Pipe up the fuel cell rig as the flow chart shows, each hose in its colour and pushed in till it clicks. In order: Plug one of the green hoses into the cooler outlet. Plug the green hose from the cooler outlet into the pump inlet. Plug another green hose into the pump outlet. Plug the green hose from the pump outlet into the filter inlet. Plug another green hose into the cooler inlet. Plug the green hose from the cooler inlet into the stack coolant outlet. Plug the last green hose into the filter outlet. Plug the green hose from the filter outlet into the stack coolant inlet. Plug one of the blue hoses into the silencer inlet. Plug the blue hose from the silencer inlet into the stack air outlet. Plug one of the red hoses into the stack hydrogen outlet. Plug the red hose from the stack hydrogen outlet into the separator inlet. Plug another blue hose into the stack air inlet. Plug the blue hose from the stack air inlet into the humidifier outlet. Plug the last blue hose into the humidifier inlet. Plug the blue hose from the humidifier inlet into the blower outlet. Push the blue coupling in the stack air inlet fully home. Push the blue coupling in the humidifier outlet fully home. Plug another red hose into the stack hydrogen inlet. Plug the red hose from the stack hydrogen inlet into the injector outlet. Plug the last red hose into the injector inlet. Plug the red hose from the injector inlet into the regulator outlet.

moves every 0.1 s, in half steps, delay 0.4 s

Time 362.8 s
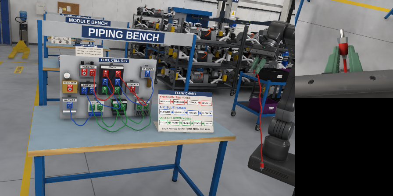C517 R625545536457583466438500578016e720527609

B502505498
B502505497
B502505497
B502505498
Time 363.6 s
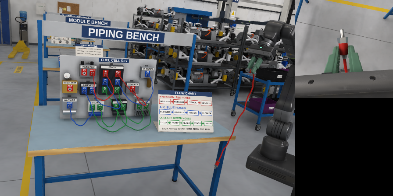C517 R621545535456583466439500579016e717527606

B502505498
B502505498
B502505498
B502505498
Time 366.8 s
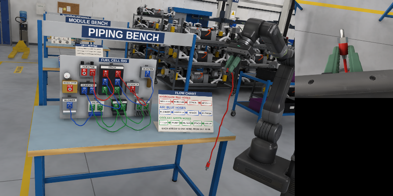C517 R596545533454583469445500583016e697527596

B502506497
B503506496
B503507496
R500500503 B503508497
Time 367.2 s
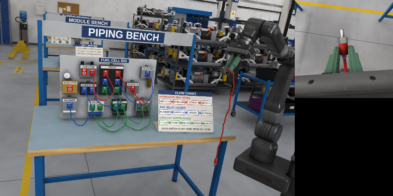C517 R594545532454583470445500583016e695527595

B504509496
B504510496
B504510495
B504510495
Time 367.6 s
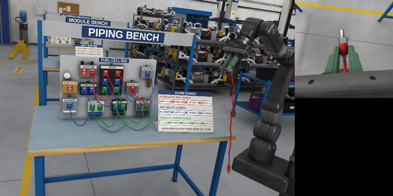C517 R591545532453583470446500584016e692527594

B504510495
B504510496
B504510496
B504510495
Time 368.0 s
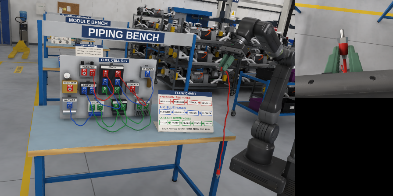C517 R586545531453583471447500585016e688527592

B504510495
B504509496
B504509496
B503509496
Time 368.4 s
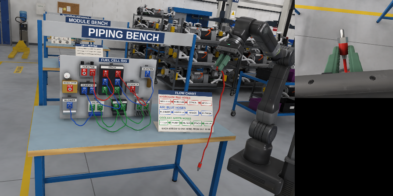C517 R581545531453583471448500585016e684527590

B503508496
B503507496
B503507497
B503507497
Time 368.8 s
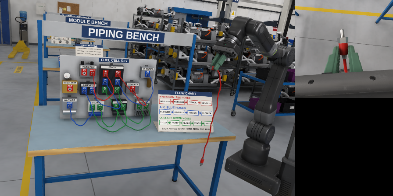C517 R577545530452583472449500586016e681527588

B502505498
B501504498
B501503498
B501503499
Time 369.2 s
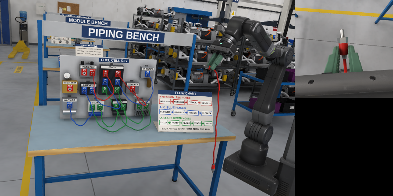C517 R573545530452583472450500587016e678527587

hold
hold
hold
B501500499
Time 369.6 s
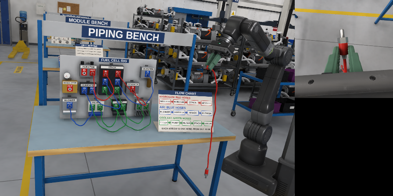C517 R571545530452583473451500587016e676527587

hold
B501502499
hold
B500502499
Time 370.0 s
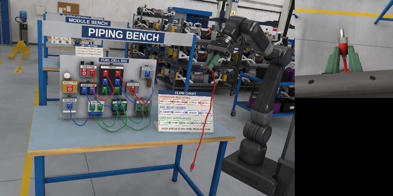C517 R571545530452583473450500587015e676527587

B501502499
B501503499
B501503499
B501503498
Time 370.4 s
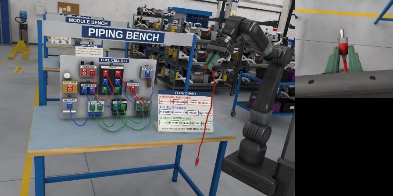C517 R570545530452583473451500587015e676527586

B502504498
B502504498
B501504499
B501504498
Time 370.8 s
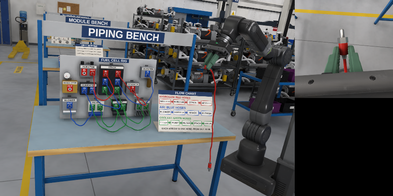C517 R569545530452583473451500587015e674527586

B502504498
B502504498
B502505498
B502505498
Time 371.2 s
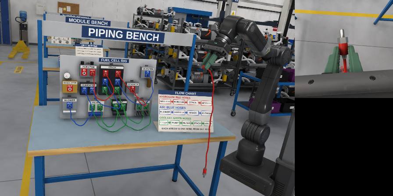C517 R567545530452583473451500587015e673527585

B502505498
B502505497
B502505497
B502505498
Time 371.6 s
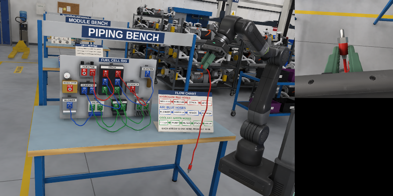C517 R565545530451583473452500588015e671527585

B502505498
B502505497
B502505497
B502506498
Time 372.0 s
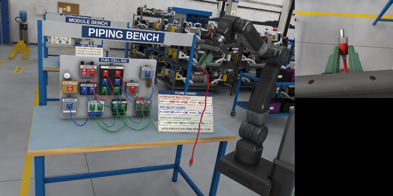C517 R562545530451583474453500588015e669527584

B502506498
B502505498
B502504498
B502504498
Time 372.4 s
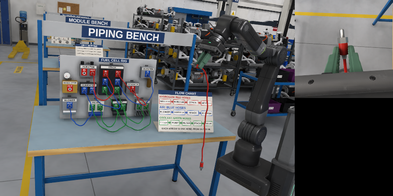C517 R560545530451583474453500588015e667527583

B502505498
B502505498
B502504498
B501504498
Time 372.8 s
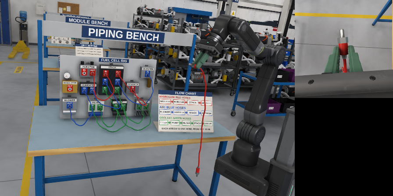C517 R558545530451583475454500589015e665527582

B501504498
B501503498
B502503499
B501503499
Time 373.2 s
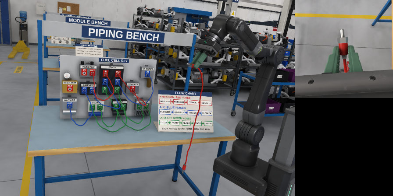C517 R555545530451583475454500589015e663527582

B501503499
hold
B501501499
B501501499
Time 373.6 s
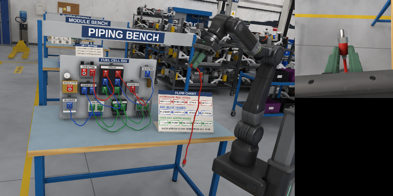C517 R554545530451583475455500589015e662527581

B501502499
hold
hold
B501502499
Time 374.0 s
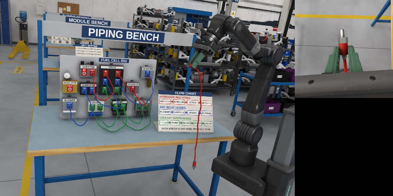C517 R553545530450583475455500589015e661527581

B504511495
B510525488
B516538482
B520546479
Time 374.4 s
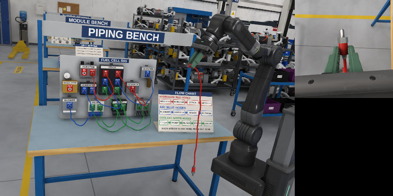C517 R552545530450583475455500589015e660527581

B520547479
B516540481
B511527487
B505512494
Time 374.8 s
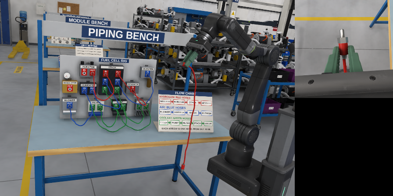C517 R539545530449583477459500591015e646527576

hold
B500500500
B501501499
B501503498
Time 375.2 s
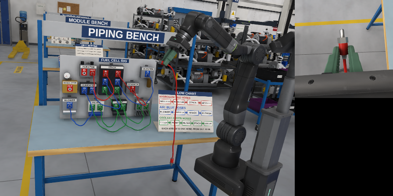C517 R521546531449583480463500593015e634527573

B502505498
B502506498
B502506497
B502507497
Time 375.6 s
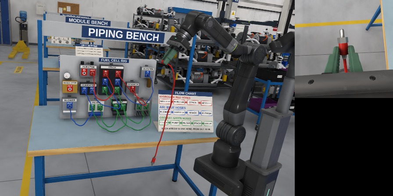C517 R522545532448583480463500593015e634527573

B503508497
B504508496
B504508496
B504509496
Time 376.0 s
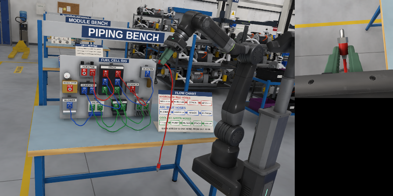C517 R519545532448583480464500593015e631527572

B504510496
B504510495
B504510495
B504510495
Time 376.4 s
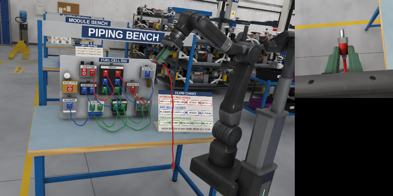C517 R515545533448583481465500594015e627527572

B504510495
B504510495
B504510496
B504510496
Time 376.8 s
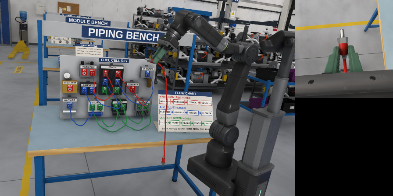C517 R510545533448583481466500594015e623527571

B503509496
B503509496
B503508496
B503507496
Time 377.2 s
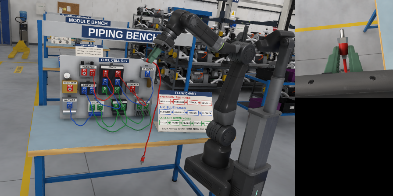C517 R505545534448583482468500595015e619527570

B503507497
B503506497
B502505498
B502504498
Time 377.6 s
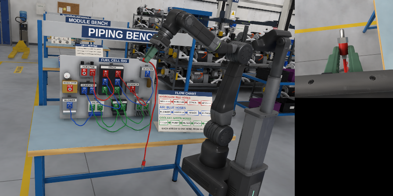C517 R501545534447583483469500595015e615527569

B501504498
hold
B501501499
hold
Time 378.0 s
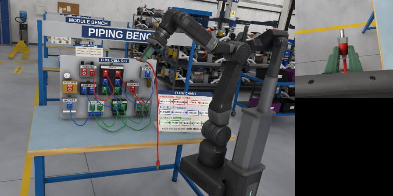C517 R498545535447583483469500595015e613527569

hold
B500501500
hold
B500502500
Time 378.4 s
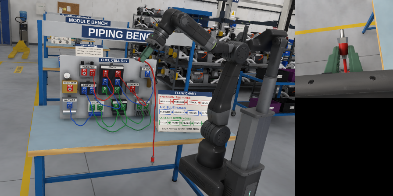C517 R498545535447583483470500595015e612527569

hold
B501502499
B501502499
B501503498
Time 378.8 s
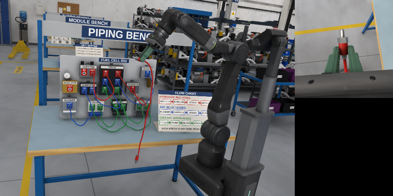C517 R497545535447583483470500595015e612527568

B501503498
B501503499
B502503499
B502504498
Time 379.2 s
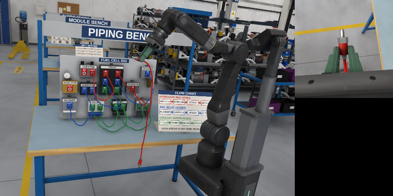C517 R496545535447583483470500595015e611527568

B502504498
B501504498
B501504498
B502505498
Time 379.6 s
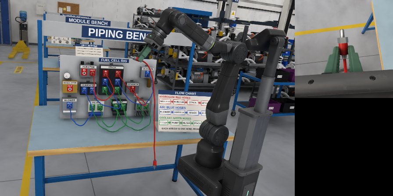C517 R495545536447583484471500596015e609527568

B502505498
B502505498
B502505498
B502505497
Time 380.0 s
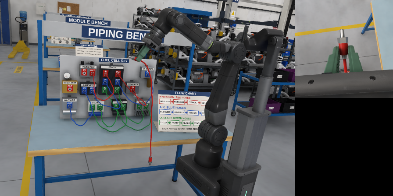C517 R493545536447583484471500596015e608527568

B502505497
B502505498
B502505498
B502505497
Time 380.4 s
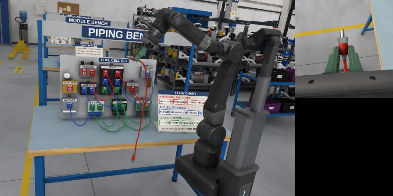C517 R490545536447583484472500596015e605527567

B502505497
B502505498
B502505498
B502505498
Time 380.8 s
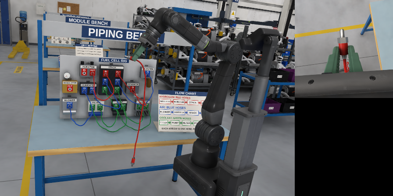C517 R488545537447583485473500596015e603527567

B502505498
B502505498
B502505498
B502504498
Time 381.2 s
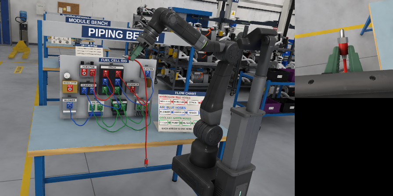C517 R486545538447583485473500596015e601527567

B502504498
B502504498
B501504498
B501503498
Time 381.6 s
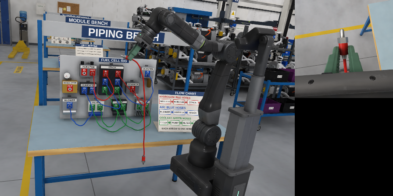C517 R483545538447583486474500596015e599527567

B501503499
B501503499
B501503499
hold
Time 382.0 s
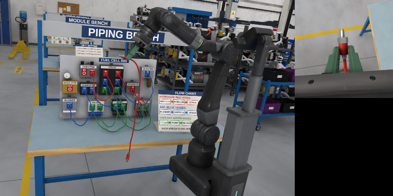C517 R481545539446583486474500597015e598527566

B501502499
hold
B501501499
hold
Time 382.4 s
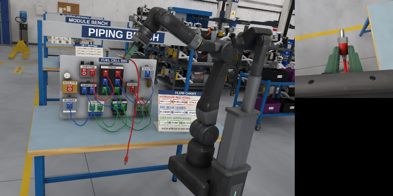C517 R480545539446583486475500597015e596527566

B500501500
B500502499
B504509496
B509521490
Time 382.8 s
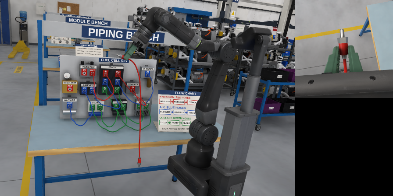C517 R480545539446583486475500597015e596527566

B515535484
B519546479
B522553475
B524556474
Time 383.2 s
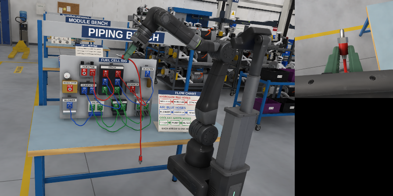C517 R478545540446583487476500597015e592527566

B524556474
B522552476
B519544479
B514534484
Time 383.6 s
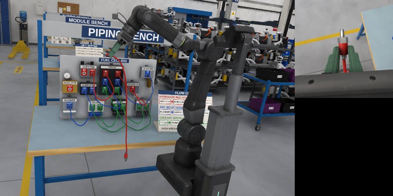C517 R455545545445583490482500598015e570527564

B509522489
hold
hold
hold
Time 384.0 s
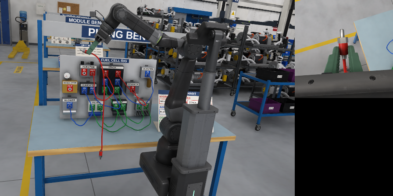C517 R431546553445583494489500599015e550527564

hold
hold
hold
hold
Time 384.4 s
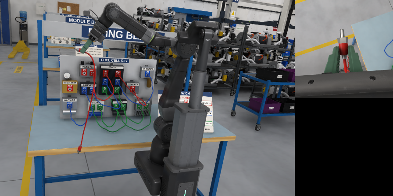C517 R429545555445583494490500599015e548527564

hold
hold
hold
hold
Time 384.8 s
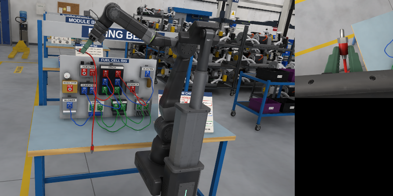C517 R428545555445583495490500599015e548527564

hold
R472490517499510504500
R441482533496522507500
R413476544495530511500
